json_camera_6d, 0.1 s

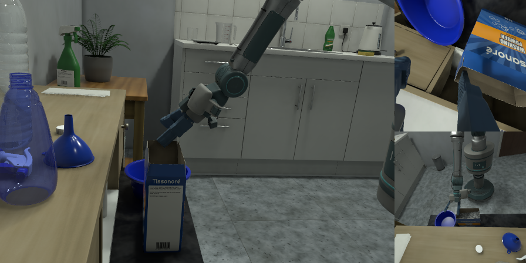R -94 24 987, -74 65 17, 14 41 -90, 90. Camera 994, 8 -96 -28
{"arm": {"position": [-0.094, 0.024, 0.987], "rotation": [0.654, 0.647, 0.392, 0.140, 0.405, -0.903], "gripper": 0.090}}

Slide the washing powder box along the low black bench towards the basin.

{"arm": {"position": [-0.061, -0.013, 0.978], "rotation": [0.656, 0.647, 0.390, 0.141, 0.402, -0.905], "gripper": 0.090}}
